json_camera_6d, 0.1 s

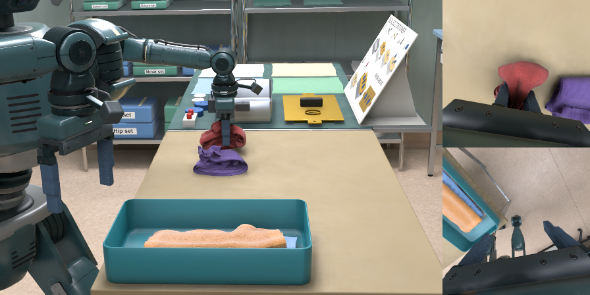R -207 63 1001, 2 95 31, -47 28 -84, 109. L 13 -22 1791, 3 95 32, -2 32 -95, 24. Base. Camera 576, -3 -95 -32
{"right": {"position": [-0.207, 0.063, 1.001], "rotation": [0.883, 0.123, -0.453, -0.469, 0.282, -0.837], "gripper": 0.109}, "left": {"position": [0.013, -0.022, 1.791], "rotation": [0.999, -0.020, -0.025, -0.017, 0.320, -0.947], "gripper": 0.024}, "base": [0.000, 0.000, 0.000]}

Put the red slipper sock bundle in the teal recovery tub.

{"right": {"position": [-0.207, 0.063, 1.001], "rotation": [0.883, 0.123, -0.453, -0.469, 0.282, -0.837], "gripper": 0.109}, "left": {"position": [0.013, -0.042, 1.782], "rotation": [0.999, -0.020, -0.026, -0.018, 0.320, -0.947], "gripper": 0.021}, "base": [0.000, 0.000, 0.000]}
